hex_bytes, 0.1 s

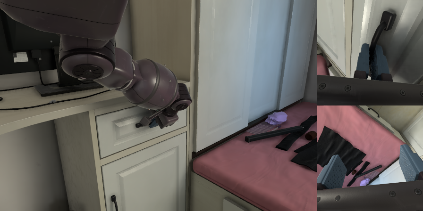R 422 -2 487, 0 100 0, -100 0 8, 94. L -26 304 776, -48 69 54, -45 -72 53, 8. Camera 369, -1 30 96, 100 3 0

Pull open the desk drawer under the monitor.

8008008008008008000007FD755759800800800FFF
